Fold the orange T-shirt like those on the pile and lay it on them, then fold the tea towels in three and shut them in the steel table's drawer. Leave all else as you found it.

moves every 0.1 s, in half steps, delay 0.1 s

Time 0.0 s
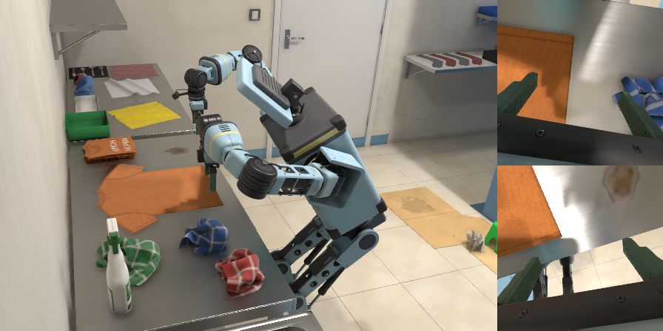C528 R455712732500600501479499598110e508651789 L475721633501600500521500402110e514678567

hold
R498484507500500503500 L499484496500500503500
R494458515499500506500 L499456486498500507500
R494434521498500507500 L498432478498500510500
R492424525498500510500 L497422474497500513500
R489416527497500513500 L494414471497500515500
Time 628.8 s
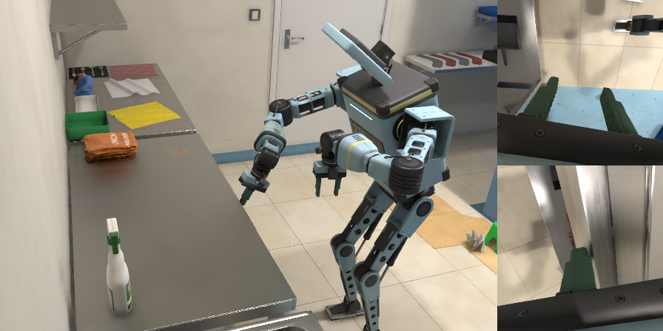C528 R503767675455588486416453472000e544700754 L582734640500600500599500514058e626677577

R486500496
R499502498500500500500
hold
hold
R497500500
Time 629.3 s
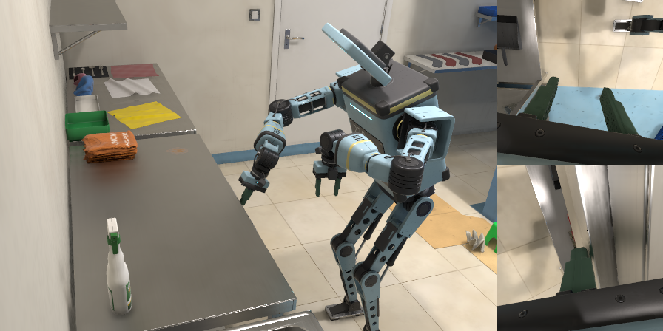C528 R503767675456589486416454473000e544700754 L582734640500600500599500514058e626677577

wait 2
R514496507498498501510
R531492516500500500500
R541490521500500497500
R541488521501500494540
R540478527502508490540
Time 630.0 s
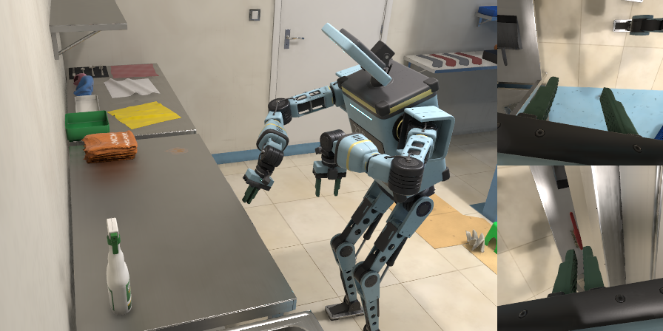C528 R509765678457589485415454472017e543699760 L582734640500600500599500514058e626677577

R539466532503514487534
R541460534503516485500
R539460535503518482500e492476522
R539462535503518482500
R539460535504518483500
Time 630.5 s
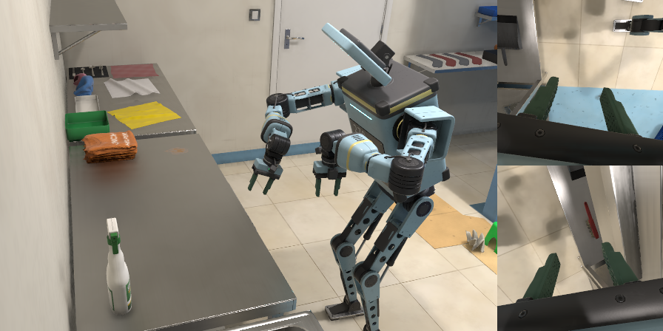C528 R520755687467594492407466483058e541694767 L582734640500600500599500514058e626677577

R542462535504518483500
R538460534504518483500
R531464534502520483500
R522466536500522484500
R518470537499522486500
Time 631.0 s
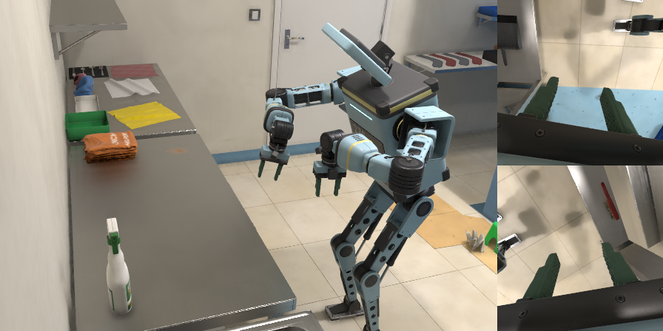C528 R531744697482598499402482502058e540691774 L582735640500600500599500514058e626677577

R518470537499524486500
R519470536499524486500
R518468534499522486500e500484531
R519468536499522486500
R517470533500522487500
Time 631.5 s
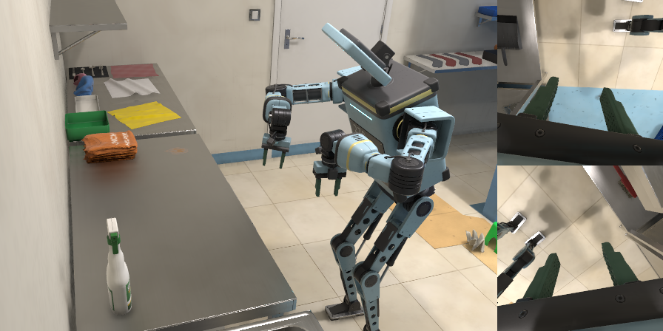C528 R536735707495600500403495523058e540688783 L582735640500600500599500514058e626677577

R509482521501514492500
hold
hold
hold
hold
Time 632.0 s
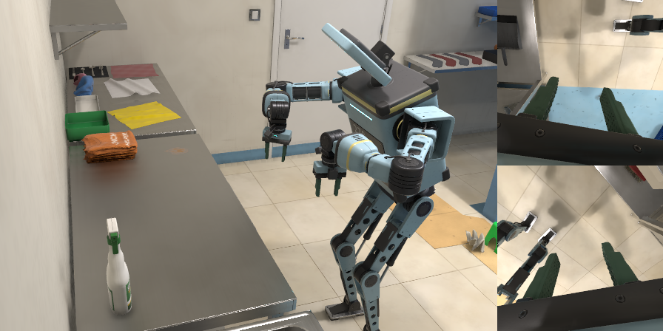C528 R537733709498600500404499529058e541688785 L581735640500600500599500514058e626677577

hold
hold
hold
hold
hold
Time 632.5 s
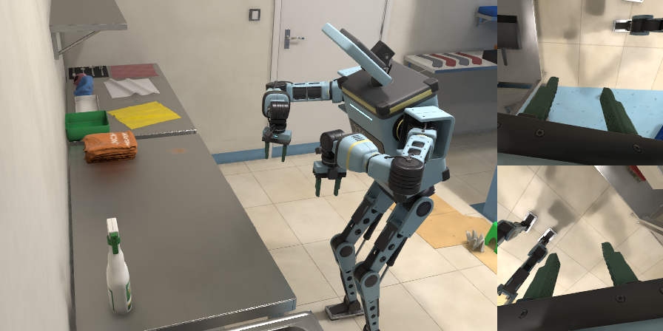C528 R537733709498600500404498529058e541688785 L581734640500600500599500514058e626677577

hold
hold
hold
hold
hold
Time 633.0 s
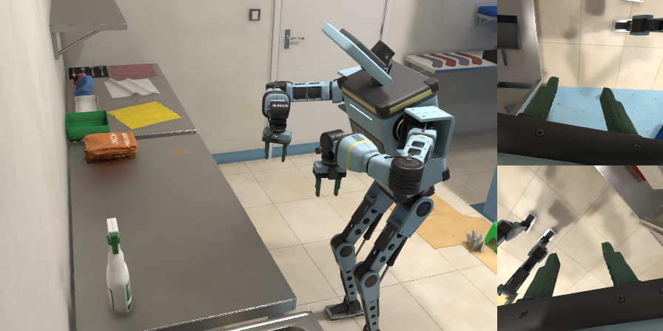C528 R537733709498600500404498529058e541688785 L582734640500600500599500514058e626677577

done
